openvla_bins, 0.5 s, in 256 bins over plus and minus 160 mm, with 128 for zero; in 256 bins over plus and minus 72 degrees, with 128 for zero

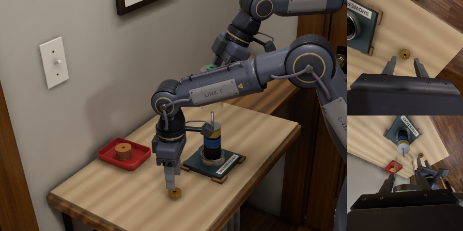R 98 -80 1150, -44 83 34, 23 47 -85, 57. L 0 154 1132, 5 86 50, -25 49 -83, 48. Camera 1627, -5 -87 -50

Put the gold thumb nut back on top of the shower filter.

129 141 136 128 128 128 123 129 145 138 128 128 128 111
